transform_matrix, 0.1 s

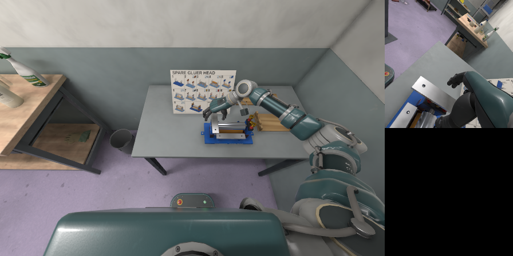R 518 -126 179, 0 0 -100, 2 100 0, 79, tips 15 2 125, 23 95 126, 6 96 125, -10 40 66, -22 39 60. Base. Head 0 60. Camera 121 -4 754, 50 0 -86, 0 -100 0
matrix: -1.000 0.023 0.001 0.518 0.023 1.000 -0.001 -0.126 -0.001 -0.001 -1.000 0.179; gripper: 0.079; thumb: 0.015 0.002 0.125; index: 0.023 0.095 0.126; middle: 0.006 0.096 0.125; ring: -0.010 0.040 0.066; little: -0.022 0.039 0.060
base: 0.000 0.000 0.000
head: -0.001 1.040

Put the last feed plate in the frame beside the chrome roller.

matrix: -1.000 0.022 0.002 0.518 0.022 1.000 -0.001 -0.125 -0.002 -0.001 -1.000 0.176; gripper: 0.061; thumb: 0.015 0.011 0.125; index: 0.024 0.085 0.126; middle: 0.006 0.084 0.125; ring: -0.010 0.040 0.065; little: -0.021 0.039 0.059
